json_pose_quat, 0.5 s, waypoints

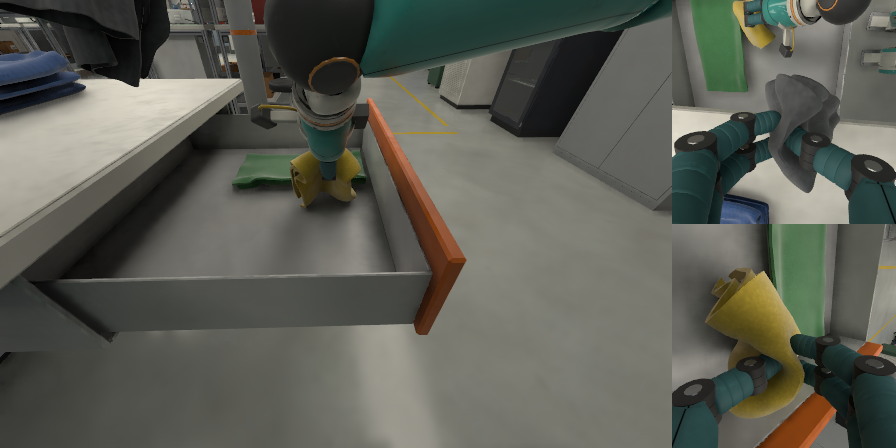R 551 14 755, 74 2 -68, 68 4 74, 4, tips 0 -9 142, 12 12 145, -12 12 146. L 424 142 1075, 17 -1 -98, -98 1 -17, 0, tips 0 8 142, 12 -10 145, -12 -10 145. Base. Head 0 40. Camera 180 0 917, 77 0 -64, 0 -100 0
{"right": {"position": [0.551, 0.014, 0.755], "rotation": [0.283, 0.632, 0.663, 0.286], "gripper": 0.004, "thumb": [0.000, -0.009, 0.142], "index": [0.012, 0.012, 0.145], "middle": [-0.012, 0.012, 0.146]}, "left": {"position": [0.424, 0.142, 1.075], "rotation": [0.058, -0.701, 0.708, -0.066], "gripper": 0.000, "thumb": [0.000, 0.008, 0.142], "index": [0.012, -0.010, 0.145], "middle": [-0.012, -0.010, 0.145]}, "base": [0.000, 0.000, 0.000], "head": [0.001, 0.699]}

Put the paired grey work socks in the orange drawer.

{"right": {"position": [0.517, 0.012, 0.724], "rotation": [0.299, 0.624, 0.655, 0.303], "gripper": 0.000, "thumb": [0.000, 0.015, 0.129], "index": [0.012, -0.009, 0.135], "middle": [-0.012, -0.009, 0.135]}, "left": {"rotation": [0.058, -0.700, 0.708, -0.065], "thumb": [0.000, -0.014, 0.128], "index": [0.012, 0.010, 0.135], "middle": [-0.012, 0.009, 0.135]}}
